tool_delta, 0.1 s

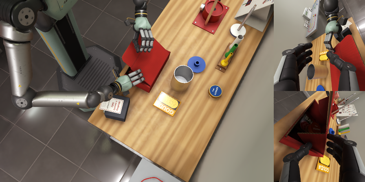R 12 1250 511, 64 51 58, 64 -77 -3, 40, tips 0 -30 145, 23 28 147, 0 28 146, -23 28 146. L 33 1097 591, 2 42 -91, -55 76 34, 40, tips 0 30 145, 23 -28 147, 0 -28 147, -23 -28 146. Base. Camera 2142, 1 95 33, 100 -1 0

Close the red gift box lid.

R500499500500500500499t500500499i500494499m500500500r500501500 L525504529500500500499t500500500i500500500m500499500r500500500 B500500500
